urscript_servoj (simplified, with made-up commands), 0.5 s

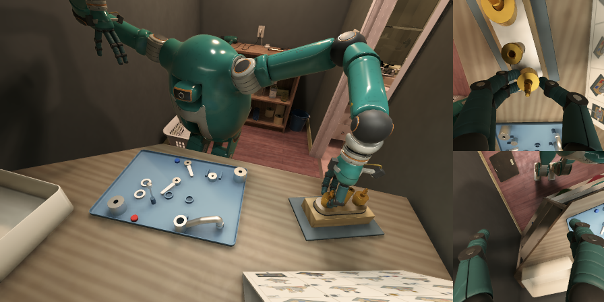R joints 114 88 -46 126 133 -111 -14, 291 -241 310, 0 0 -100, 0 100 0, 126, tips 0 -75 146, 12 74 147, -12 74 147. L joints 74 128 -84 95 -64 69 -1, 268 650 101, 0 1 -100, 95 31 0, 27, tips 0 23 145, 12 -21 147, -12 -20 147. Torso joints 447. Base. Camera 753 580 545, -67 -39 -63, -55 83 7
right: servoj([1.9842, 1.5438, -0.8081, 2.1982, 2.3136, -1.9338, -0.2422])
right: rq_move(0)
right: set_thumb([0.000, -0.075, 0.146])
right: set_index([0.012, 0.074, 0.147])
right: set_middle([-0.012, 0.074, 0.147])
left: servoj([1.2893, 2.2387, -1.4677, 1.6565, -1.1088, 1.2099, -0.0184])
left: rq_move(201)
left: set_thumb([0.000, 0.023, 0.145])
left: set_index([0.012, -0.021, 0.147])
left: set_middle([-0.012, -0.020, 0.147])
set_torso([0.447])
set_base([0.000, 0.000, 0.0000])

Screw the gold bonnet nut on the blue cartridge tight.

right: servoj([1.9854, 1.5443, -0.8072, 2.1975, 2.3143, -1.9349, -0.2422])
left: servoj([1.2994, 2.2372, -1.4705, 1.6567, -1.1146, 1.2142, -0.0696])
left: rq_move(189)
left: set_thumb([0.000, 0.027, 0.145])
left: set_index([0.012, -0.025, 0.147])
left: set_middle([-0.012, -0.023, 0.147])
set_base([0.000, 0.000, -0.0001])
